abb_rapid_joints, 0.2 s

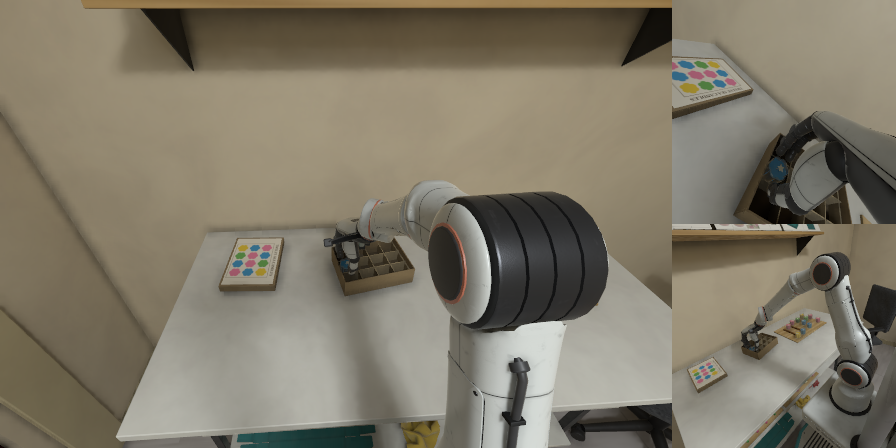R joints -4 16 111 19 17 -34, 685 83 65, 5 1 -100, 98 22 5, 50, tips 21 31 177, 34 102 178, 9 103 178, -14 59 85, -31 58 77. Torso joints 418. Base. Camera 29 152 699, 80 -4 -60, -5 -100 0
MoveAbsJ [-3.6,16.4,110.9,19.5,16.7,-34.0], vmax, fine, tool0;
g_MoveTo 50.3;
Set_thumb [21.3,30.8,176.8];
Set_index [33.8,102.1,178.2];
Set_middle [9.0,102.7,177.6];
Set_ring [-13.8,58.9,84.9];
Set_little [-30.6,57.6,76.8];
Set_torso [418.3];
Set_base [0.0,0.0,0.0];

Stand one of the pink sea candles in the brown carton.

MoveAbsJ [-3.5,16.3,110.9,19.4,16.8,-34.0], vmax, fine, tool0;
g_MoveTo 52.7;
Set_thumb [21.5,29.8,176.8];
Set_index [33.9,103.8,178.2];
Set_middle [9.0,103.5,177.6];
Set_ring [-13.7,58.1,88.3];
Set_little [-30.6,56.6,78.2];
Set_base [-0.2,-0.2,0.0];
